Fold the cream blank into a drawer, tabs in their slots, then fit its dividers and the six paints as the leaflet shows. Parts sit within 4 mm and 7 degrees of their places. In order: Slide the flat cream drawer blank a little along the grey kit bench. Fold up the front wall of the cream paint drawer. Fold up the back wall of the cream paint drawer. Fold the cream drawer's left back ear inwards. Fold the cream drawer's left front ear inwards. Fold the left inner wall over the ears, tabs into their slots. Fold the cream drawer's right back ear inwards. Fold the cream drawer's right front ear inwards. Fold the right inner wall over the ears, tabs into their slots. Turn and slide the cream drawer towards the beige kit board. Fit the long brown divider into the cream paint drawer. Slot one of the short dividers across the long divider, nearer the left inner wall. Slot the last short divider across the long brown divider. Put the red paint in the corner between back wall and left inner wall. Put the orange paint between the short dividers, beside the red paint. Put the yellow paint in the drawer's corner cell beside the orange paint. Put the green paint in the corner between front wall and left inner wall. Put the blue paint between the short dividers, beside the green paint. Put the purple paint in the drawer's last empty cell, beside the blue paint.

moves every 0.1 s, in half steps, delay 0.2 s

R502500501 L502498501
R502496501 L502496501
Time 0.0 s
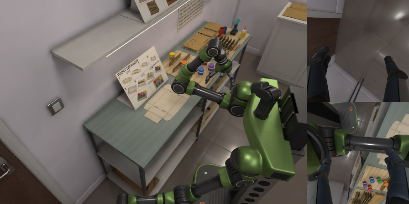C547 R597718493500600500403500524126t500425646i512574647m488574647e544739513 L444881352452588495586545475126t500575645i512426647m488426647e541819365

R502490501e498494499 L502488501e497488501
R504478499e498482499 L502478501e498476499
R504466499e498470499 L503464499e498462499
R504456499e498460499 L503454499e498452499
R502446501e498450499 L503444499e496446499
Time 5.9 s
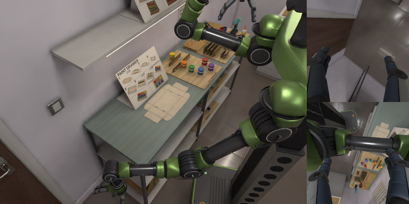C547 R597618494500600500403500524126t500425646i512574647m488574647e544639513 L444781352453588495586545475126t500575645i512426647m488426647e542721365

R502446501e498452499 L502444501e496442501
R502448501e498452499 L502446501e496444501
R504448499e499454497 L502446501e496446501
R504452499e499456497 L503450499e496448501
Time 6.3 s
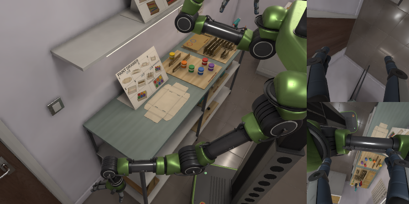C547 R597608494500600500403500524126t500425646i512574647m488574647e544627513 L444771352453588495586545475126t500575645i512426647m488426647e542709365

R504458499e498462499 L503456499e496448501
R504468499e498474499 L503466499e496450501
R504480499 Le496464501
L504490501
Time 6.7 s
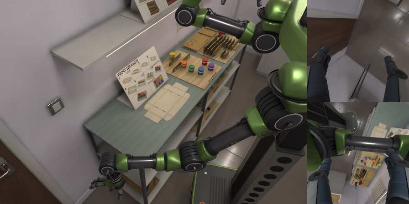C547 R597601493500600500403500524126t500425646i512574647m488574647e544621513 L444763352452588495586545475126t500575645i512426647m488426647e542703365

R502498501
hold
R502498501
hold
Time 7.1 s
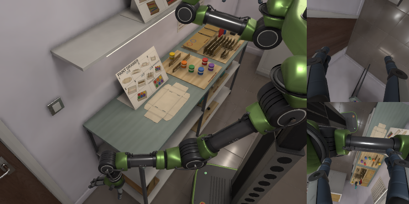C547 R597599493500600500403500524126t500425646i512574647m488574647e544619513 L444761352453588495586545475126t500575645i512426647m488426647e542699365

hold
R472518500484496475500t500508500i500492500m500492500 L516496510499514502500
R440538501465492449500t500512500i500488500m500488500 L527496520499528502500
R414560503451490429500t500511500i500489500m500489500 L535496528499538502500
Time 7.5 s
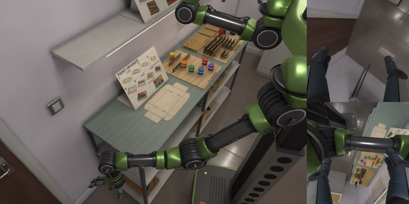C547 R596599493500600500403500524126t500425646i512574647m488574647e544619513 L444761352452588495586545475126t500575645i512426647m488426647e542699365

R408570500447492423500t500510499i500490499m500490499 L533496531499542502500
R416580497447496423500t500511500i500489500m500489500 L535496532499542502500
R427586490447498423500t500511500i500489500m500489500 L538496531497542503500
R438592484450500422500t500512500i500488500m500488500 L538496529497542503500
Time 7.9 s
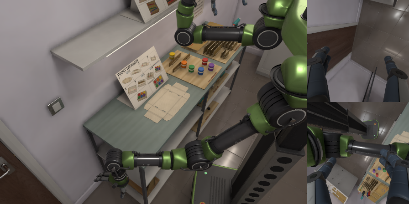C547 R583608493541588475411545512102t500439646i512559647m488559647e544648510 L449761357451587505578546457126t500575645i512426647m488426647e548704366

R444594477452502423500t500511500i500489500m500489500 L538496529497542501500
R450598473452504421500t500511500i500489500m500489500 L536498530497542501500
R453598470454506421500t500511500i500488500m500488500 L536498530497540501500
R459600468457510420500t500512500i500488500m500488500 L534500529496540501500
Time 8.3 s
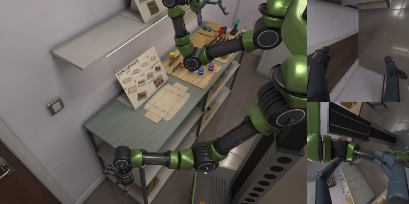C547 R572623490574549454442581493075t500453646i512546647m488546647e557682502 L455761362453587516564546438126t500575645i512426647m488426647e556710368

R462598465459512419500t500512500i500488500m500488500 L536500530496540501500
R467596462463514416500t500512500i500488500m500488500 L533498531494542500500
R470594459465514415500t500513500i500488500m500488500 L535500532494542500500
R471594457470516414500t500513500i500487500m500487500 L536500530493542502500
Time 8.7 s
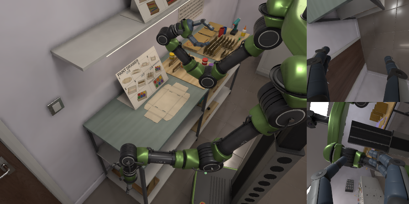C547 R564641483581489443491595469045t500468646i512531647m488531647e587711490 L461761369459587525544544422126t500575645i512426647m488426647e563714369

R470594455472518413500t500507500i500495500m500495500 L536502530493540502500
R465596455477518413500t500508497i500493498m500493498 L536502530493540502500
R463598455482520410500t500504500i500496500m500496500 L535502532494540500500
R460600453488520410500t500507498i500494499m500494499 L533504531492542499500
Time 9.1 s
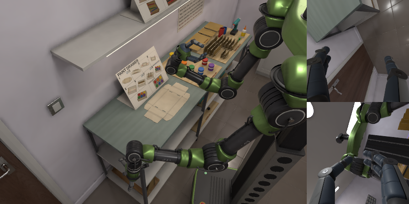C547 R559654476561446442530584454024t500479646i512521647m488521647e608720483 L467761373464588530526541412126t500575645i512426647m488426647e567716370

R458602453493520410500t500514495i500489497m500489497 L533504531492542499500
R454608451497518409500t500501500i500498500m500498500 L533504531491540501500
R451612452501518409500t500507498i500493498m500493498 L535506532491540501500
R449616454506516408500t500493504i500504502m500504502 L533506531489540500500
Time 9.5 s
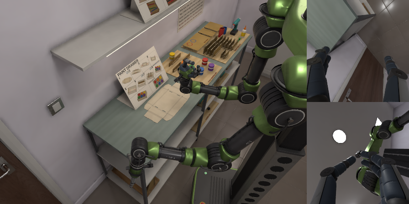C547 R550671468517420442562554443006t500490642i512513645m488513645e634723477 L472762379473590534503536407126t500575645i512426647m488426647e572717371

R448618455510516410500t500495502 L534506534490540498500
R447622459513514413500 L533506533489540500500
R446622461516512416500 L533508533489540500500
R445622463520510418500 L533510531487540500500
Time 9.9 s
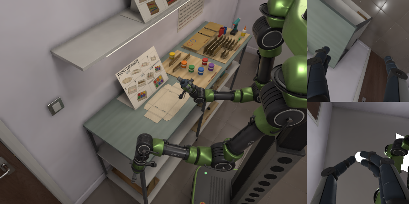C547 R540691460469426441576518437012t500485645i512514646m488514646e653720475 L478763385481592534481531407126t500575645i512426647m488426647e576719373

R447622466521508418500 L535510532487540500500
R448622468523506419500 L535510532487540500500
R447624470524504417500 L535510532487538502500
R449620471524504417500 L533510531487538502500
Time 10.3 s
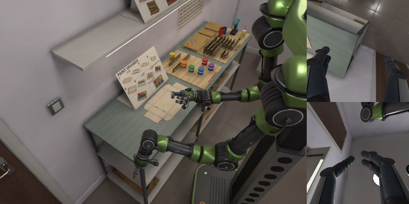C547 R528716453433462436573485433014t500484645i512515647m488515647e662718477 L485766391490595530457523413126t500575645i512426647m488426647e582720374

R448616473524502417500 L533512531487536502500
R450612469523500415500 L533512531485536501500
R451608465522496412500 L533512531485536501500
R454602462521494408500 L533512531485538501500
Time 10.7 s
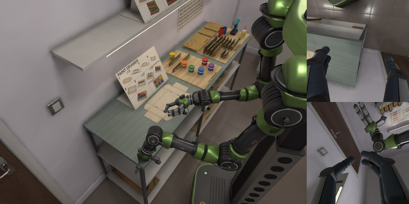C547 R518737448424506435559462428014t500484645i512515647m488515647e656720480 L490768396495597523438516423126t500575645i512426647m488426647e586721375

R459596461519492407500 L535514532485538501500
R464586459515490406500 L534514534482538502500
R468578460514490405500 L536514535482538502500
R476570466510488403500 L534514534482538502500
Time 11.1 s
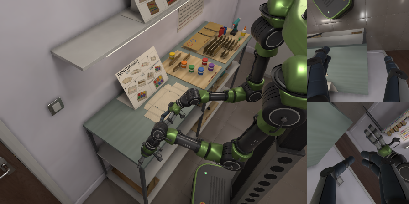C547 R511754442439545435540446425014t500484645i512515647m488515647e641723479 L495770401499599516424509436126t500575645i512426647m488426647e589722375

R482564472507488405500 L535514532482536502500
R494552483503490416500 L532512529485532501500
R499538491503494433500 L526510522487526502500
R505522498501496458500 L516504514493516502500
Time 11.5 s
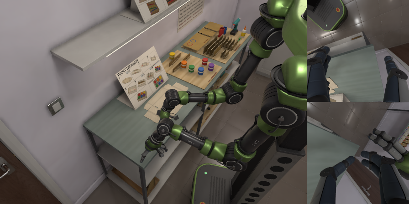C547 R507768436482574435508436424014t500484645i512515647m488515647e604719473 L501773407500600503410502456126t500575645i512426647m488426647e594723375

R506510500501498479500
hold
R504498501
hold
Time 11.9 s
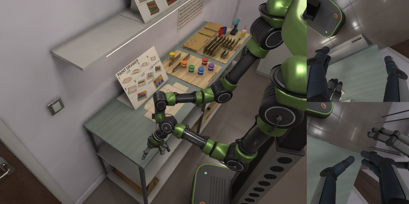C547 R508771436497576436497435424014t500484645i512515647m488515647e595716471 L503774409500600500407500462126t500575645i512426647m488426647e596723375

L502500501
hold
B500499498
B502496490
B505492476
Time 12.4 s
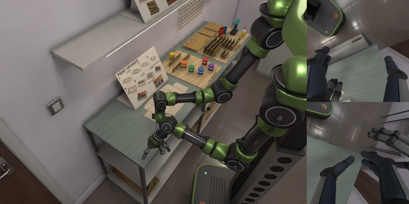C547 R508771436497577436497436424014t500484645i512515647m488515647e595716471 L503774409500600500408500462126t500575645i512426647m488426647e596723375

B508487461
B510482448
B512478437
B513475429
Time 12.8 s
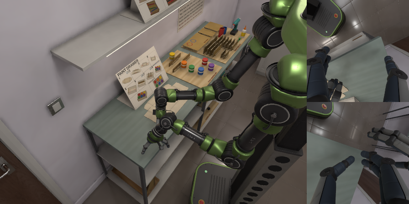C547 R509771446493577436492436424014t500484645i512515647m488515647e597716477 L502774420500600501405500468126t500575645i512426647m488426647e592723381

B514474425
B514473423
B514474424
R503498497 B513475428
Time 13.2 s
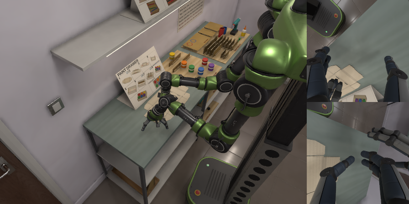C547 R514772483481577439477436427014t500484645i512515647m488515647e607716495 L502774458500600500401500487126t500575645i512426647m488426647e583723401

B512478435
B510481444
B508485456
B506490470
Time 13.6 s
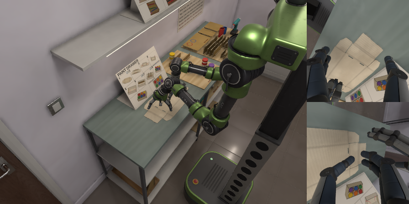C547 R529771522467576444461435434014t500484645i512515647m488515647e624716513 L512774500500600500400500510126t500575645i512426647m488426647e578723428

B503495485
hold
hold
hold
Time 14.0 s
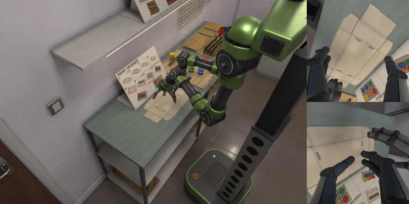C547 R537771534463576447457435437014t500484645i512515647m488515647e629716517 L518774514500600500402500517126t500575645i512426647m488426647e578723435

hold
hold
hold
hold
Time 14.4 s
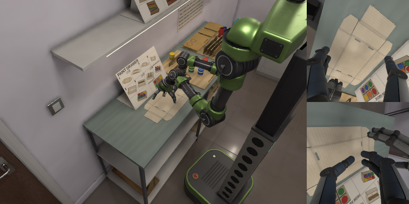C547 R536771533463577447456436437014t500484645i512515647m488515647e628716517 L517774513500600500401500517126t500575645i512426647m488426647e578723435

hold
hold
L504532501
L506566507500502500500
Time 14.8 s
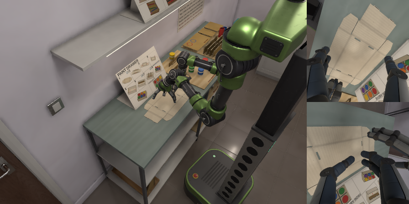C547 R536771533463577447457436437014t500484645i512515647m488515647e628716517 L518774513500600500401500517126t500575645i512426647m488426647e577723435

L509594510
L509596510500504500500
L506580507
L504560501
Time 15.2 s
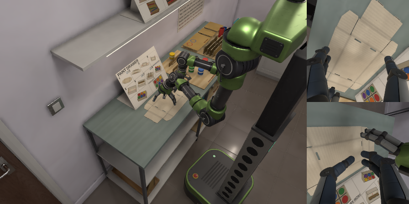C547 R536771533463577447456436437014t500484645i512515647m488515647e628716517 L518785514500600500402500518126t500575645i512426647m488426647e577723436

L503540499
L503528499
L503518499
L505512498
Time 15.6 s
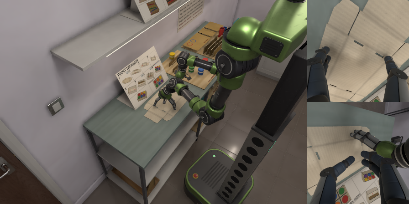C547 R536771533463577447456436437014t500484645i512515647m488515647e628716517 L519795515500600500402500519126t500575645i512426647m488426647e576722437

L515508488
L527506478
L539506470
L541506468
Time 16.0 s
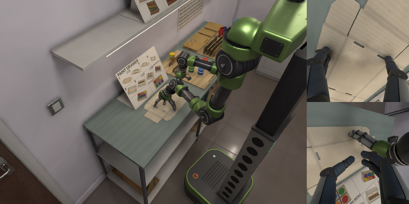C547 R536771533463577447457436437014t500484645i512515647m488515647e628716517 L520797515500600500402500519126t500576645i512426647m488426647e577722436

L536506471t500498501
L530504477
L519506483
hold
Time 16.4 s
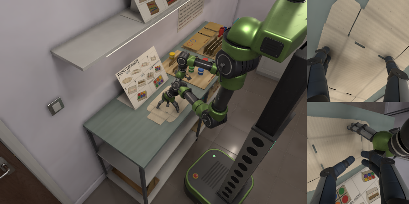C547 R536771533463577447457436437014t500484645i512515647m488515647e628716517 L526797510500600500402500519126t500576645i512426646m488426647e580723430

Lt500497501
hold
hold
R504514499 L505494493t500490500i500509500m500509500
R506532500 L505482493t500487500i500512500m500512500
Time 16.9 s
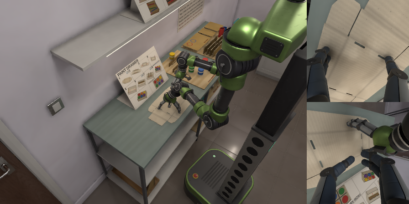C547 R536771533463577447457436437014t500484645i512515647m488515647e628716517 L527797509500600500402500519126t500576645i512426646m488426646e581723430

R510546502500502500500 L504472495t500487500i500512500m500512500
R510548502 L503464499t500488500i500511500m500511500
R510548502 L509466499499500502500t500488500i500512500m500511500
R510548502500502500500 L517470500501502504500t500488500i500512500m500512500
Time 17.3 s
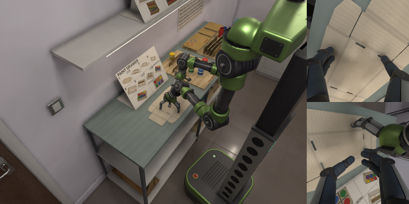C547 R537776533463577447456436437014t500484645i512515647m488515647e629716517 L527795509500600500402500519110t500564645i512437647m488437647e581723429

R510548502 L526478499500502506500t500488500i500512500m500511500
R510548502 L530482498502504507500t500488500i500512500m500511500
R506546500 L534486500502504507500t500488500i500512500m500512500
R504542499 L534490500501504509500t500488500i500512500m500512500
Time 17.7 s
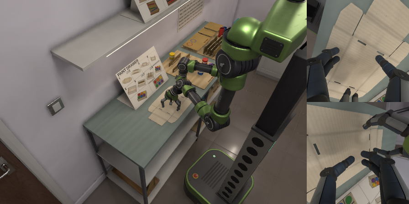C547 R538784534463576447456435438014t500484645i512515647m488515647e629716517 L529790509498600500402498520084t500551645i512450647m488450647e582723427

R503534499 L536492500501504509500t500488500i500512500m500512500
R503528499 L535494498499504508500t500489500i500512500m500512500
R501520498502502501500 L537494499499504508500t500494499i500504499m500504499
R501516498 L536494500499504508500t500484496i500512497m500512497
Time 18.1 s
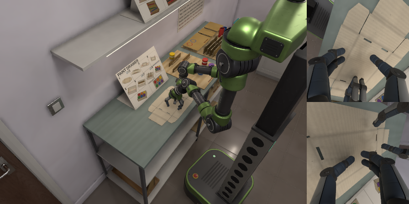C547 R539792534463576447456435438014t500484645i512515647m488515647e628716518 L535788509493600501403493522056t500537646i512464647m488463647e583723423

R503512499 L536494500501504509500t500498500i500502500m500502500
R503510499 L536494500502504507500t500491498i500508499m500508499
Rt500497501 L535494498501504509500t500506502i500498501m500499501
Rt500495502 L534496500501504509500m500499501
